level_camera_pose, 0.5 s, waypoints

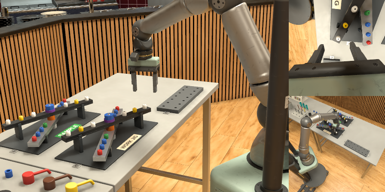R -17 465 1421, 0 100 0, -96 0 28, 68. Base. Camera 1422, -1 33 94, 100 4 0
R496616605500600500404500528068 B500500500

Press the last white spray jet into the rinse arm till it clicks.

R506599598500600501404500528070
